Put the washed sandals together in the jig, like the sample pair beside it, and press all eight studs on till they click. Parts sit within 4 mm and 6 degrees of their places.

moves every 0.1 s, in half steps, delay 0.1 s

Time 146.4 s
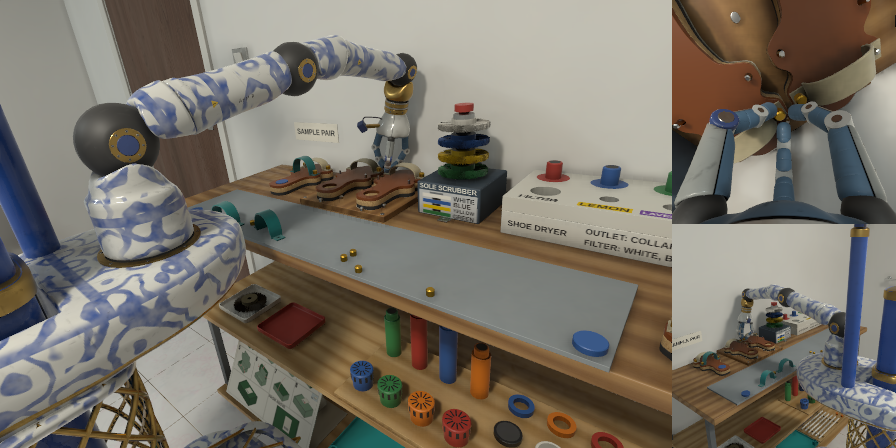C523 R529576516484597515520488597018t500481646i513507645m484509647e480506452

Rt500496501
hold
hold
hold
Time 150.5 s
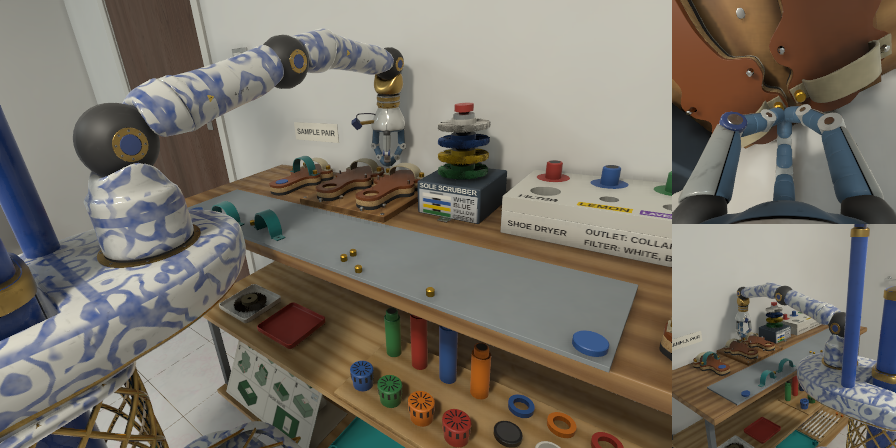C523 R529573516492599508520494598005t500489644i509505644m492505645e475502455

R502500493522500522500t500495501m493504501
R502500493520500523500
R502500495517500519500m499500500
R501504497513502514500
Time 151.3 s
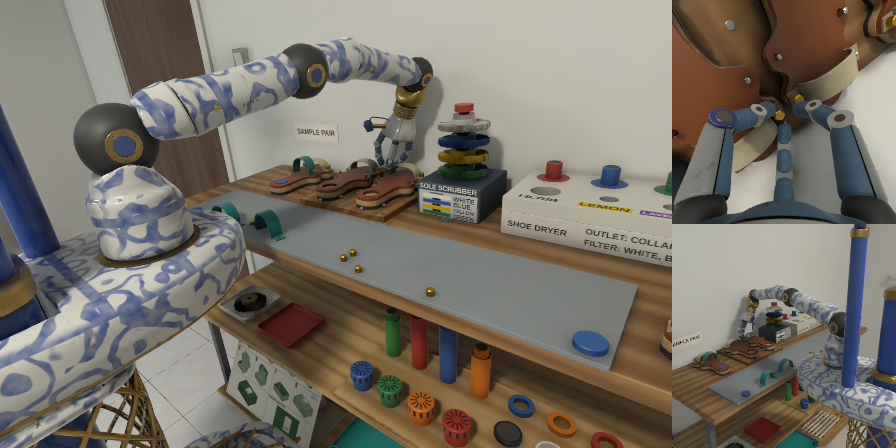C523 R529576515471592528524478595024t500480646i517510647m483510647e484507447

R500504500
hold
Rt500500501
Rt500502501i497498500m503498500
Rt500504501i495497500m505497500
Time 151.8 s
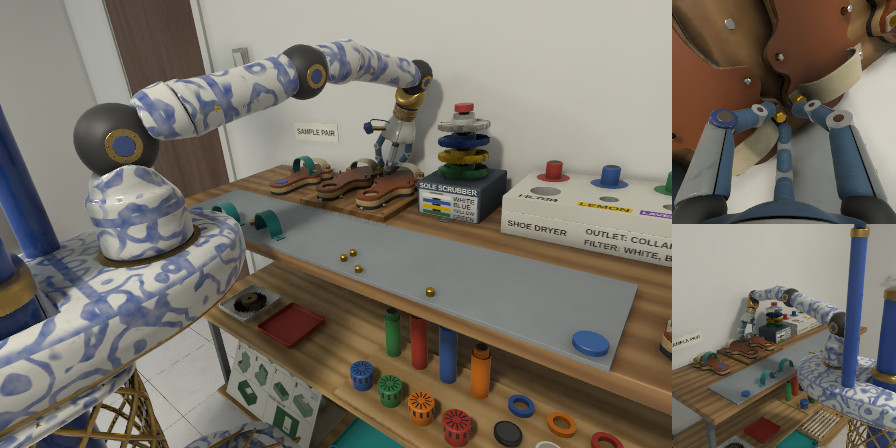C523 R529576515472592528524478595023t500481646i517510647m483510647e484508447

Rt500506500i495497500m505496500
Rt500502499i498499499m502498499
Rt500504498i496497498m505496498
Rm504496497
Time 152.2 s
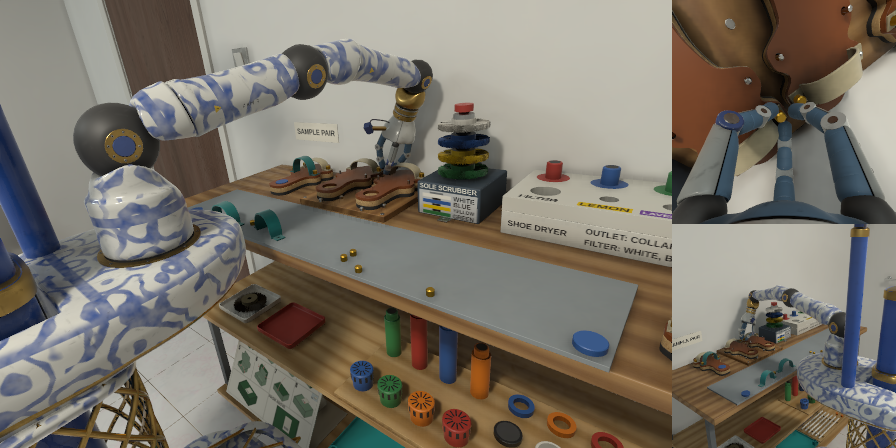C523 R529576515472592528524478595015t500484647i512507647m486509648e484508447

hold
R500498500
R500494500
R500490500
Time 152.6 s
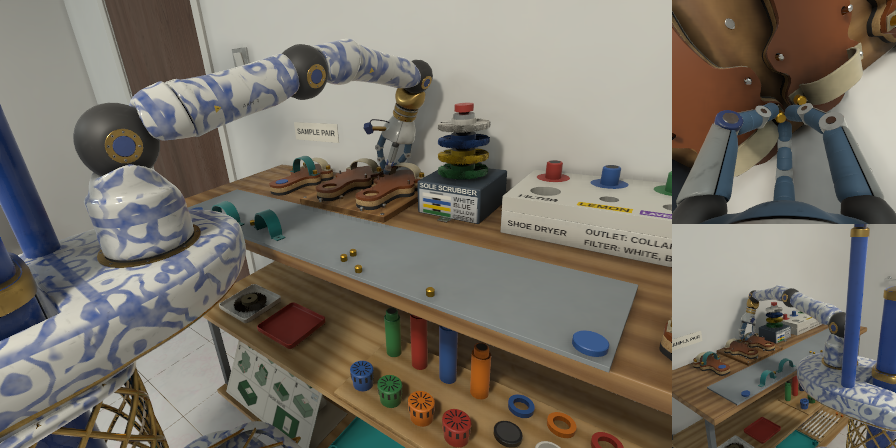C523 R529576515472592528524478595012t500484647i509505645m487509647e484508447

R500488500
R500492500t500503499
Rm502499500
hold
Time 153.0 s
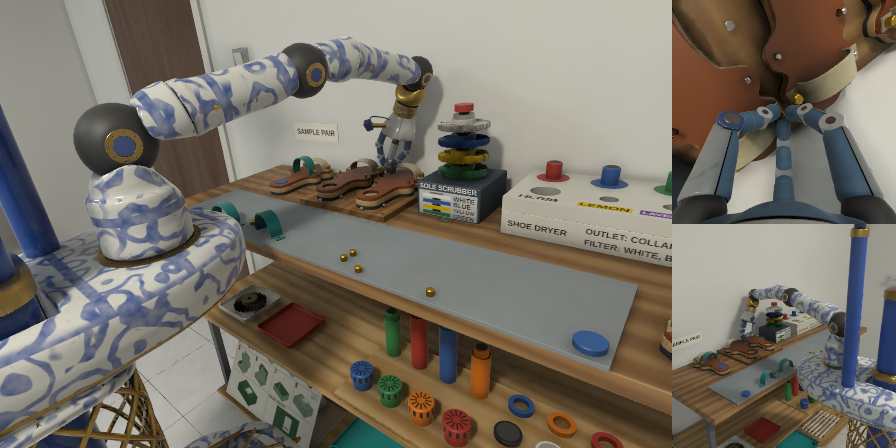C523 R529574516472592528524478595007t500488646i509505645m490505645e484507447

Ri499500500
R498498501
R493488498t500498500i502501500m498501500
R487478492499500498500t500494501i507504501m494504501
R464480481497502497500t500491501i510506501m491505501
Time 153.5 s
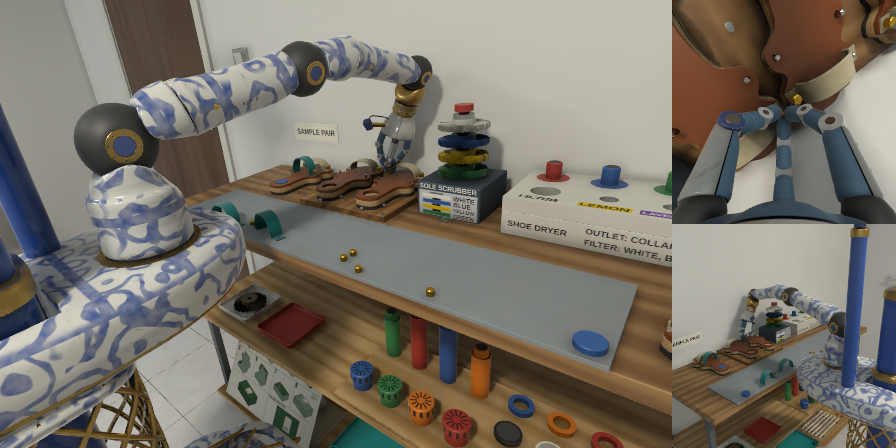C523 R528573515472592528524478595008t500487646i509505645m490506645e483501446

R439488470494506494500
R421496461491506492500
R410502455491506492500
R405508452489506493500m499501500
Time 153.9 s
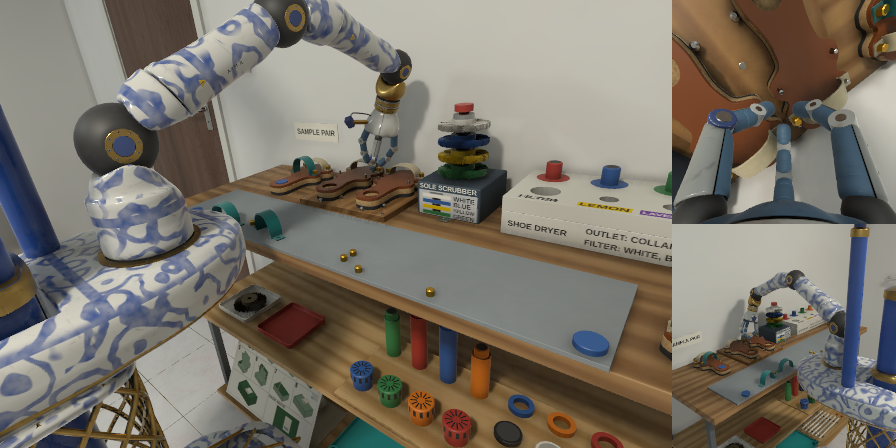C523 R514571508478594525526481595026t500479647i518511646m482510646e474476440

R403510453489506493500
R406510454489508493500
R406510454487508494500
R405510452488506496500
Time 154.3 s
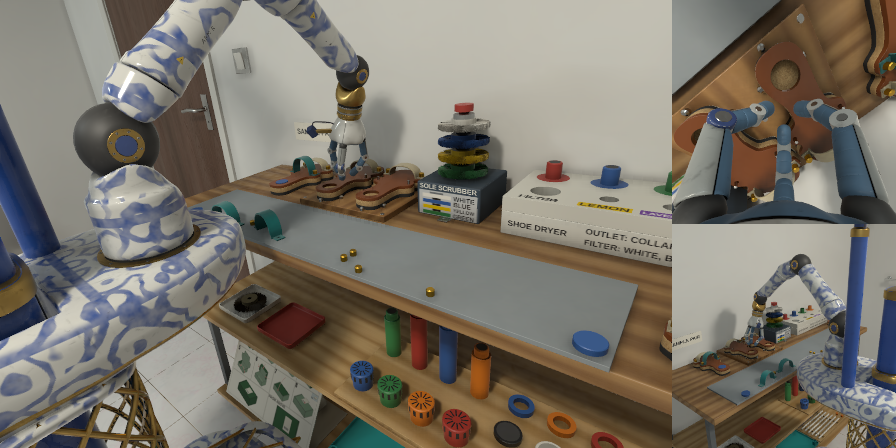C523 R494573498486597520531485594027t500479647i519511646m481511646e460461436

R406510454488506496500
R406510454487508494500
R407510456489508493500
R409508455490508495500
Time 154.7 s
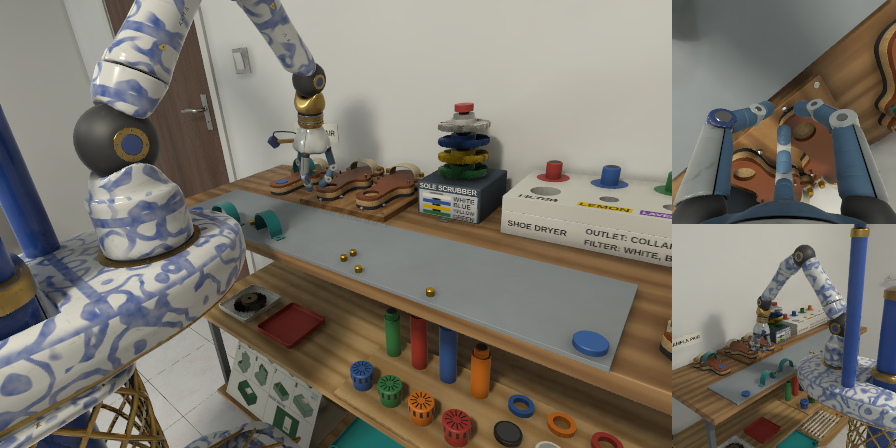C523 R473575487492599512536491593027t500479647i519511646m481511646e446452434

R409510455488508496500
R409510457488508496500
R414512458488506496500
R423514461490506495500
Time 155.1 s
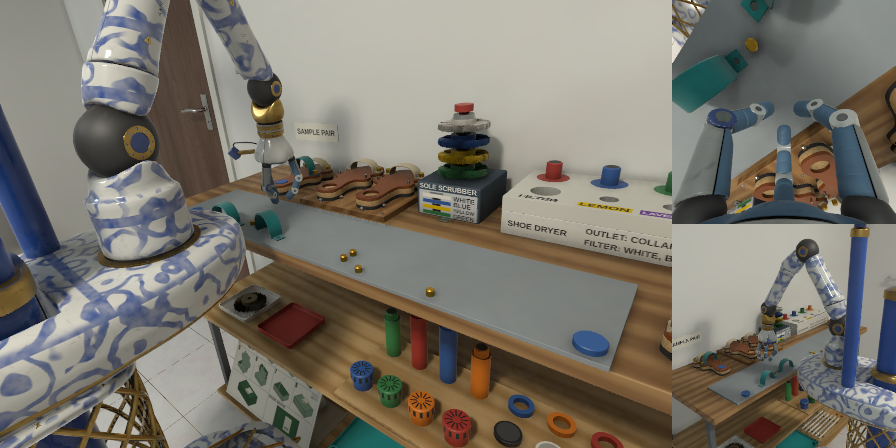C523 R453577477497600505542497591027t500479647i519511646m481511646e434447433

R435518470492506496500
R454520478493504498500
R475518488
R488510496498502501500
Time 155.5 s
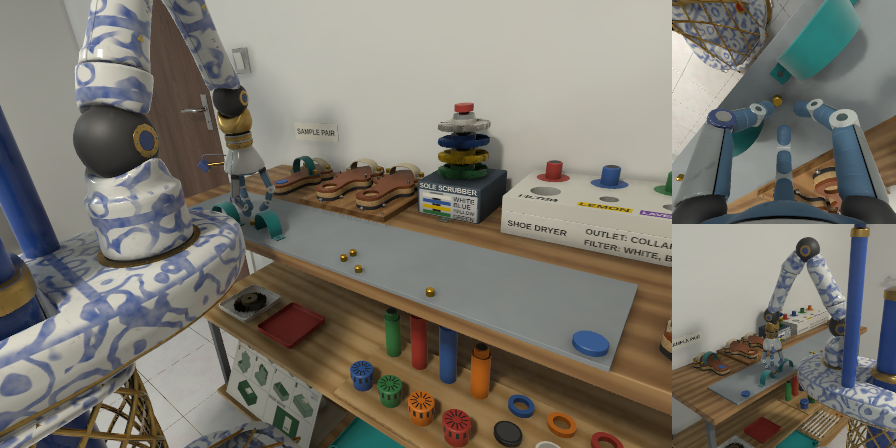C523 R441581471500600500545500589027t500479647i519511646m481511646e428447435

hold
R500500500
hold
R500502500
